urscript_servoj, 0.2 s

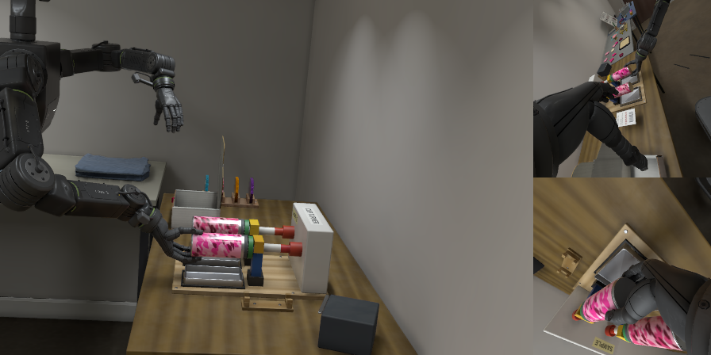R joints 14 54 -52 111 -9 -49 -99, 513 -268 105, 100 -7 0, 1 9 -100, 54, tips 13 6 104, 18 72 105, 3 74 105, -11 69 102, -23 67 92. L joints 100 63 -96 123 105 -55 -14, 423 140 330, -4 0 -100, -34 94 1, 81, tips 12 21 98, 18 -99 98, 3 -100 100, -11 -100 96, -23 -96 80. Torso joints 839. Base. Camera 374 -1785 624, 19 96 -22, 98 -17 9
servoj([0.2421, 0.9434, -0.9056, 1.9409, -0.1571, -0.8521, -1.7238]) # right
rq_move(85) # right
set_thumb([0.013, 0.006, 0.104]) # right
set_index([0.018, 0.072, 0.105]) # right
set_middle([0.003, 0.074, 0.105]) # right
set_ring([-0.011, 0.069, 0.102]) # right
set_little([-0.023, 0.067, 0.092]) # right
servoj([1.7472, 1.1047, -1.6794, 2.1392, 1.8405, -0.9530, -0.2375]) # left
rq_move(0) # left
set_thumb([0.012, 0.021, 0.098]) # left
set_index([0.018, -0.099, 0.098]) # left
set_middle([0.003, -0.100, 0.100]) # left
set_ring([-0.011, -0.100, 0.096]) # left
set_little([-0.023, -0.096, 0.080]) # left
set_torso([0.839])
set_base([0.000, 0.000, 0.0000])

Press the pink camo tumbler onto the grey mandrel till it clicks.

servoj([0.2271, 0.9509, -0.9006, 1.9560, -0.1728, -0.8552, -1.7099]) # right
rq_move(78) # right
set_index([0.018, 0.074, 0.105]) # right
set_middle([0.003, 0.076, 0.105]) # right
set_ring([-0.011, 0.071, 0.102]) # right
set_little([-0.023, 0.070, 0.092]) # right
servoj([1.7482, 1.1066, -1.6792, 2.1429, 1.8394, -0.9530, -0.2353]) # left
set_little([-0.024, -0.097, 0.079]) # left
set_base([0.000, 0.000, 0.0005])
